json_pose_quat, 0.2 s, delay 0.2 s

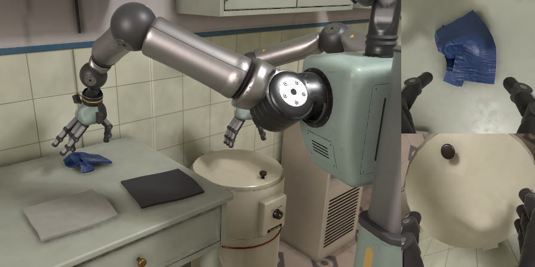R 623 20 851, 0 0 -100, 0 100 0, 126, tips 0 -75 145, 23 74 147, 0 74 147, -23 74 147. L 578 598 935, 26 10 -96, 36 -93 0, 96, tips 0 58 145, 23 -103 129, 0 -56 146, -23 -100 132. Camera -634 701 1393, 87 -34 -34, -37 -93 0
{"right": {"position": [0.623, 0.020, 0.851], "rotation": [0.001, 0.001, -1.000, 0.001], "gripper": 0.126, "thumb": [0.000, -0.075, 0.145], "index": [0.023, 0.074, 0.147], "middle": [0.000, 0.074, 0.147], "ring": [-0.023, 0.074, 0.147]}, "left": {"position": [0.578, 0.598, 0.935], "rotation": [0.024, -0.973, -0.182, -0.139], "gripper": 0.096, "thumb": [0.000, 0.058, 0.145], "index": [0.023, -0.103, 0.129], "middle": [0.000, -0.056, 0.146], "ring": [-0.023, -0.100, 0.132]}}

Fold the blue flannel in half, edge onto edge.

{"right": {"position": [0.624, 0.020, 0.850]}, "left": {"position": [0.567, 0.588, 0.900], "rotation": [0.029, -0.961, -0.252, -0.108], "gripper": 0.074, "thumb": [0.000, 0.048, 0.145], "index": [0.023, -0.103, 0.128], "middle": [0.000, -0.043, 0.146], "ring": [-0.023, -0.103, 0.129]}}
